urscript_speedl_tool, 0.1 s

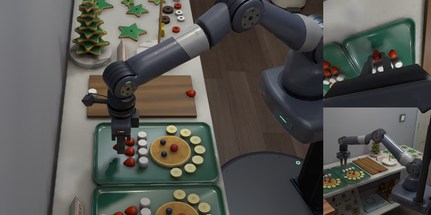R -52 1030 974, 0 100 1, -6 -1 100, 26. Base. Camera 1081, 4 68 74, 100 -5 0

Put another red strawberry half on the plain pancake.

speedl(in_tool([0.019, -0.023, 0.017, 0.02, -0.03, -0.10]), a=5)
rq_move(195)
set_base([0.000, 0.000, 0.00])
